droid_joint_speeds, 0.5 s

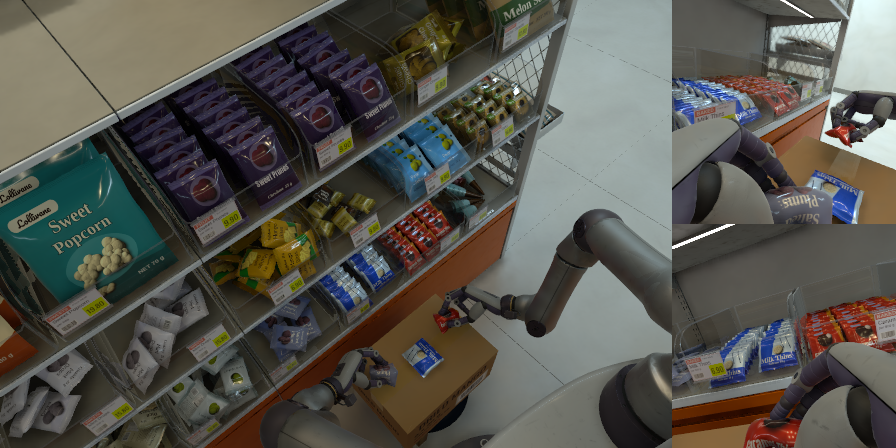R joints 33 100 92 -57 -62 30, 480 -131 41, 16 80 -58, 99 -9 14, 22, tips 16 32 137, 24 70 138, 5 70 137, -11 30 83. L joints 33 98 78 -107 -44 51, 452 109 41, -32 -64 -70, -82 55 -13, 26, tips 16 -30 137, 24 -73 138, 5 -72 137, -11 -29 82. Camera 26 344 1327, 56 -24 -79, -51 -85 -10

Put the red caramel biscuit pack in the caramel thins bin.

[-0.04, -0.06, 0.02, 0.11, -0.02, 0.05, 0.81, 0.000, 0.000, 0.000, 0.000, 0.000, 0.000, 0.000, 0.000, 0.000, 0.000, 0.002, 0.005, 0.02, -0.14, 0.28, 0.56, -0.04, -0.32, 0.78, 0.000, 0.000, 0.000, 0.000, 0.002, 0.000, 0.000, 0.000, 0.000, 0.000, 0.000, 0.005]
